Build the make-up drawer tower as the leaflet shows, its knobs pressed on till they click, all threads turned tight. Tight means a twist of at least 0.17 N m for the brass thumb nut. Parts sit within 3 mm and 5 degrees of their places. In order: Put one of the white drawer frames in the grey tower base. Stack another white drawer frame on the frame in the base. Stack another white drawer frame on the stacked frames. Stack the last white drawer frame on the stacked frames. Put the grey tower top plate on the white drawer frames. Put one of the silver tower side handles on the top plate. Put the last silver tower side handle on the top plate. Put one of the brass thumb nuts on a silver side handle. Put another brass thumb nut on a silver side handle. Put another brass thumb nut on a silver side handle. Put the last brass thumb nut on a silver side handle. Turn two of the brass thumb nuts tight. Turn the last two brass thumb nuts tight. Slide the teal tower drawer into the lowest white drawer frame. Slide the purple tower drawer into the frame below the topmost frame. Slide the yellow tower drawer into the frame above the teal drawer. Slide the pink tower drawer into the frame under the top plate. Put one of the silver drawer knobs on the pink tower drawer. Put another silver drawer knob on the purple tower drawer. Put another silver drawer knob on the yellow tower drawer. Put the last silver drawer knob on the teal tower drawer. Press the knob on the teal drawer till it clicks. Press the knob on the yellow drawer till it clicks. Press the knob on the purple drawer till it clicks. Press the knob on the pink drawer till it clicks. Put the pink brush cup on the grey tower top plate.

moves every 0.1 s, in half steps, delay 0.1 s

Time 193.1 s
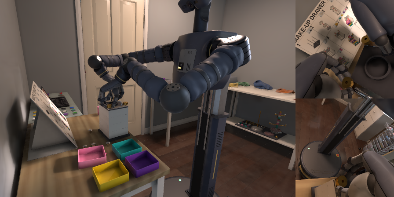C516 R456563476500600500599500490019t515530624i524564625m506563625r490540564l479539558e461513544 L456563440500600500599500490018t515470624i523436625m506437624r490460564l479460557e523534372

R502500501500610500500r500500497l501501498 L499498502500610500500t500489498i499506499r500500497l500500498e506448454
R500500500500602500500m500497499l501501498 L500500503501604498500t500490498l500500498e490422464
R500498500497596500500t502511497r500500497l501501498 L500498500503594500500r500500497l500500498e483428483
R500500500497594500500i500497499r500501497l500500498 L500498500503590500500t501489497r500500497l500499498
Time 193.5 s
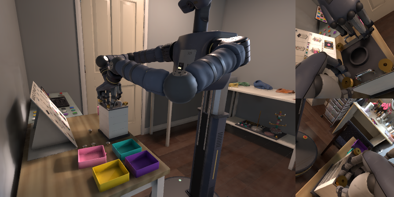C516 R456563476500600501565501424019t515530624i523564625m507563625r490540561l479540555e469511561 L456563440500600499564499423018t514470624i523437625m506437624r490460561l479460555e524523363

R502500501499596502500l500500498 L500500500501594498500
R500498500500584500500t501506498i500498499m500498499r500500499l500500499 L502500501500584500500t500494499i500503499m500501500r500500499l500500499
R500498500498552499500t500501500i499500500m500499500r500499501l500500501 L502500501502554501500t500499500i500501500r500500501l500501501
R501500498498508499500t500498500i499501500m500501500 L502500501502510501500t500501500i500499500m500499500e498498503
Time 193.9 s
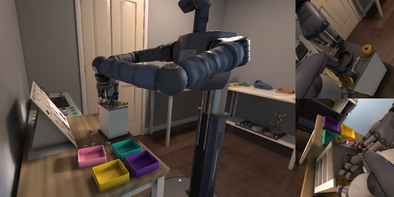C516 R456563477500600500508500400019t515530624i524564625m507564625r490541558l479540553e479507573 L455563440500600500509500400019t515471624i523436625m506437624r491460558l479460553e518519369

R501500498500458500500t500497500i500502500m500502500 L501500498500458500500t500502500i500497500m500497500
R501500498502422501500i500502500m500503500r500500501 L501500498498422499500t500502500i500496500m500496500r500500501
R501500498500408500500i500502500m500502500e457516448 L501500498500410500500i500497500
R500500500500408500500t500499500i500501500m500502500r500500502l500500502 L500500500502408501500r500500502l500500502e526518477
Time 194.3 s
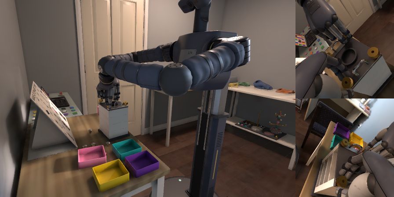C516 R456563477500600500542500409024t515527624i523567625m507566625r490540560l478540554e476509570 L456563440501600499542499409024t514473625i523433625m506434624r491460560l478461554e521519365

R498500499500404500500t500499500 L502500501502406501500m500499501l501501502e523566506
R501500498500396500500r500500503l501499502 L502500501500396500500r500500502l501501503e514596537
R501500498500390500500t500504500i500497500m500496500r500500505l501499504 L500500500500388500500t501496500i500505500m501503501r499500505l500500504
R500500500500386500500e459504411 L500500500500384500500t501494499i500502500m501501500
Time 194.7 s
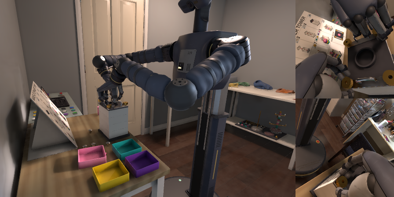C516 R457563476500600500592500460026t514526624i523567625m507567625r490540563l479540557e466512556 L456563440500600500591500459026t514474625i523432625m506433625r491460562l479462557e525529365

R500498500502406501500 L500498500499406502500t500497500i500502500m500502500
R500498500502450501500t500501500i500501500m499500500 L500498500499448502500t500497499i500501499m500501499
Rt501505499i500499500m499499499r500500498l500500499 Lt502492498i500503499m500504499r500499498l501500499
Rt501508498i500498500m500497499r500500497l500500497 L502500501t502488496i500505498m500505498r500500497l501500497
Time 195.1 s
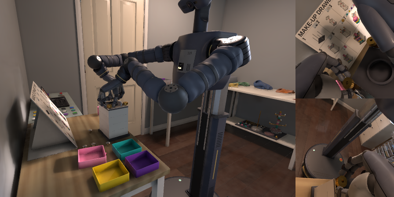C516 R456562476500600500599500512021t515528624i523565625m506564625r490540566l479539560e460512542 L456563439499600501599501512021t514472625i523436625m506435625r490460566l478461560e522535375

Rt501507498m500498499l501500497 Lt502488497
Rm500498500r500500497 Li499505499r500500497l501500497
Rr500500497l501500497 Lr500500497
Rt500507499i500497499m500497499 Ll501499498
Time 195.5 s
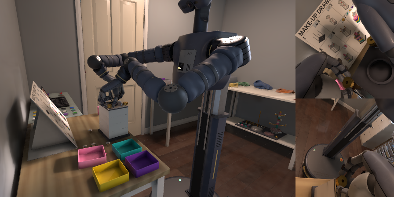C516 R456562476500600500599500512019t515530624i524564625m506563625r490540562l479539557e460512542 L456563439499600500599501512018t513470624i524436625m506438624r490460562l479461556e522535375

R502500501500506500500r500500497 L499500502500506497500r500500497l500500498
R502502501500542500500t501508498m500496499r500500497l500500498 L499500502500542497500l500500498
R500502500500584500500t501509498 L500500500500584500500
R500500500500606500500i499497500r500501498l500501498e536494583 L502500501500606500500r500499498l500499498
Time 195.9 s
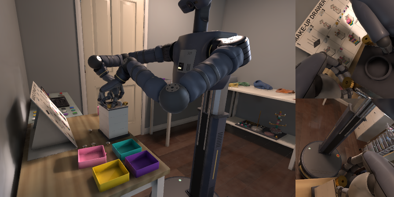C516 R456563476500600500600500492018t515530624i524564625m506563625r491540559l479539554e461513544 L456563439501600500600499491018t514470624i523436625m506438624r490460559l479461554e522534373

R500500503500608500500t502511497i499496499m500496498 L500500503500608500500e511456455
R500500503498602499500r499501499l500501499 L500500503503604500500e493428464
R500500503497596500500t502510498i499497499r499501499l500501499 L502500501503596500500t502491498r500499499l500499499e482426481
R502500501499594502500m500496499 L502500501500592500500
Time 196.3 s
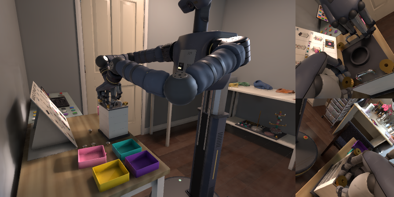C516 R456563476500600501566500425018t514530624i524564625m506563625r490541557l479540552e469511561 L455563439500600500566499425018t514469624i523436625m506438624r490459558l478460552e524525363

R502500501500594500500t502510497i499496499r500501499l500501499 L500500503500594500500
R500500500498586499500t502507498i500497499m500497499 L503500502503586500500t501494499i500504499m500501500
R500500500497554500500t500501500i500499500m500499500 L503500502503556500500t500498500i500501500
R502500501499514502500t500499500i500501500m500501500r500499501l500499501 L503500502500516500500t500501500i500499500m500499500
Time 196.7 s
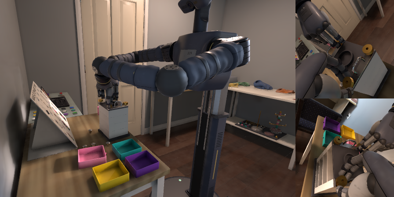C516 R456563477501600500509500400019t515530624i524564625m506563625r490541556l478541551e479507573 L455563440500600500510500400018t514470624i524436625m506438624r490459557l478459552e519520368

R502500501502462501500t500498500i500503500m500503500 L503500500498464499500t500501499i500497500m500497500e513492477
R501502498502424501500t500497500i500503500 L501500498500424500500t500502499i500496500m500496500
R500500497500408500500 L501500498500408500500i500498500
R501498498500408500500i499500500m500501500r500500501e455514438 L503500500500408500500m500499500e527522476
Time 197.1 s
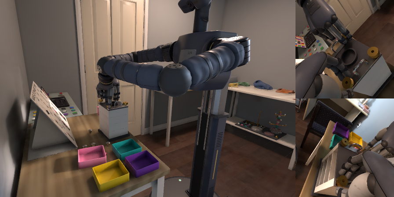C516 R456563477500600500540500408024t514527624i524567625m506566625r490540557l478540552e476509571 L455563440501600500540500409024t514473624i524433625m506435624r490459557l478459552e520519365

R500498500500406500500i499500500m500502500r500500502l500500502 L502500501499406502500t501501500m500499500r500500502l500500502e525566504
R500500500500398500500t501499500i500501500r500501505l501499505 L502500501499398502500i500499500m500498500r500501506l500501503e518596535
R501500498500390500500t501502500i501498500m500499500r500500508l501499507 L500498500502388501500t501499500i500502500m500500501r500501509l501502508e502578552
R501500498502386501500t501506499i500499500m500497500r500500506l501499505 L498498499500384500500t501496500r500500506l501502506
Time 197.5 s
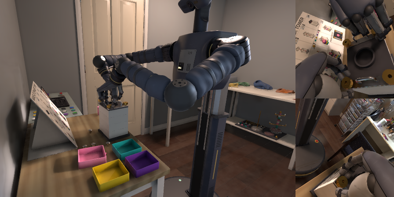C516 R456563477500600499591500458027t515526624i523568625m506568625r490541561l478540555e467512557 L456563440501600500590499457026t515474624i524433625m506433624r490460561l478459554e525530366

R500500500502404501500t500502500i500499500m500499500 L498498499499402502500t500500501i500501500m500500501r500500504
R500500500502446501500t500501500 L502500501499446502500t500497500i500503500m500503500
R500500500502500501500t500505499i500498500m500499500r500500499l500500499 L502500501497500500500i500501500m500501500r499500500
R501502498502558501500t500510498i500496499m500496499r500500497l500500497e515494542 L502502501498556499500t501492498i500503499m500503499r500500497l500499498
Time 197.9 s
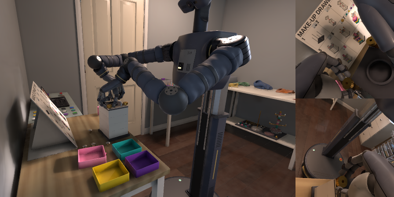C516 R456563476500600500599500511023t515528624i523566625m506566625r490540566l479539559e460513542 L455563440500600501599500510023t515473624i524435625m506435625r490460566l479461559e522537376

R500502500500596500500t501511497i500495499l501500497 L500500500498594499500t501490497i499504499m500504498l501500497
R500500503500608500500t501512497i499496499m500496498r500500497 L500500497500608500500r500500497l501500497
R502500501498608499500i499496499m500496499r500500497l501501498 L498498499500610500500t500491498i499504499m500504499r500500497l501499498e507460462
R502500501498606499500l500500498 L500498500503606500500t499491498r500500497l500500498e492446475
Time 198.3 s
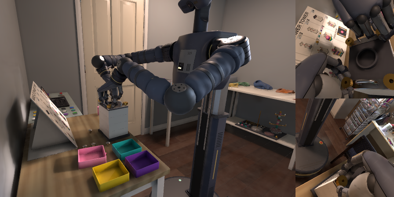C516 R456563477500600501585501448018t514531624i524564625m506563624r490540562l479539556e465512554 L456563440500600499585499447018t517470624i523437625m506437624r490460563l479461556e526533367

R502498501500602500500t503510497r500500497l500500498 L498498499503602500500r500500497l500500498e478444493
R502500501500600500500r500500497l500500498 L498498499503598500500i500505499r500500497l500500498
R502500501499598502500t503508498m500497499 L497498500502596501500t498492498i500504499
R503498500497570500500t501503500i500498500m500499500r500501500l501500500 L499498502502570501500t499497499i500502499m500501499r500499500
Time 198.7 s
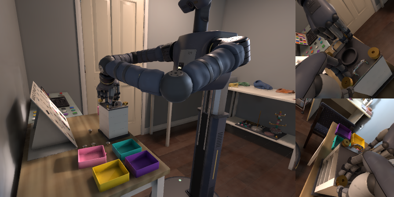C516 R456563477500600501528501404018t514531624i524564625m506563625r490540559l479540553e475509570 L456563440500600500528499404018t517469624i523437625m506437625r490460559l479460554e522524366

R501498498497534500500t500499500i500501500m500501500r500500502l500500501 L499498502501536498500t500501500i499500500m500499500r500500502l500500501
R501500498500484500500t500498500i500502500m500502500 L499498502501484498500t500502500i499498500m500498500e506494489
R500500500500438500500t500498500i500503500m500503500l500500501 L500498500500436500500t500502500i500497500m500497500
R500500497500412500500t500498500 L502500497500412500500
